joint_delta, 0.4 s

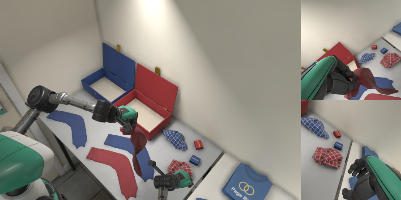R joints 67 76 -58 113 57 -69 49, 531 -340 157, 0 0 -100, 99 -17 0, 40, tips 15 19 124, 21 74 125, 4 74 125, -13 74 122, -28 77 109. L joints 128 4 -81 79 80 -98 75, 485 -102 419, 1 1 -100, -100 -3 -1, 0, tips 15 -37 125, 22 -52 126, 1 -50 126, -12 -47 122, -28 -49 109. Torso joints 229. Base. Camera 116 -561 1205, 50 47 -73, 67 -74 -1

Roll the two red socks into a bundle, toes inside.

R500500500500500500500501t499499500i500501500m500500499r500500500l500500500 Lt504464481i497521490m503510494r500499500l500499500 B500500500
